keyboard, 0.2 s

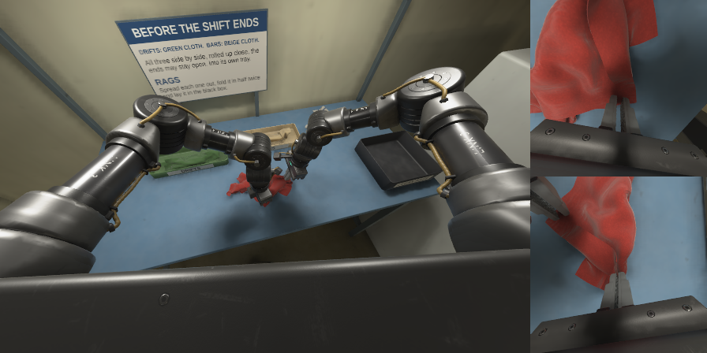R 94 638 408, -23 97 5, -24 -11 96, 2. L -17 657 308, 1 100 0, 44 -1 -90, 9. Base. Head -3 57. Camera 671, 0 84 54, 100 0 0

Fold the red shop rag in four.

R> x2
